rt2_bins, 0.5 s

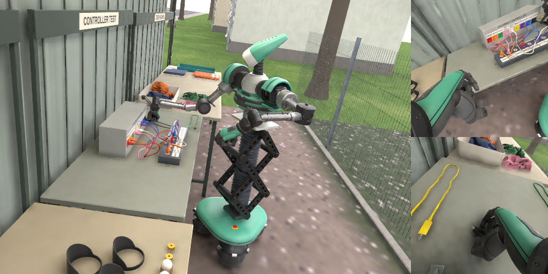R 511 -521 823, 33 -18 -93, -73 -68 -13, 14, tips 17 26 106, 17 67 108, 7 44 74, -10 40 66, -21 39 59. L 487 406 1041, -16 -25 -95, -86 51 1, 12, tips 17 -28 106, 17 -66 108, 7 -44 74, -9 -40 66, -21 -39 60. Base. Camera 1374 1583 1646, -51 -78 -36, -86 50 13

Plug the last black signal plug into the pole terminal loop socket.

0 128 128 125 128 128 128 218 128 128 128 128 128 128 128 128 128 128 128 128 128 128 128 128 128 128 128 128 128 223 128 128 128 128 128 128 128 128 128 128 128 128 128 128 128 128 128 128
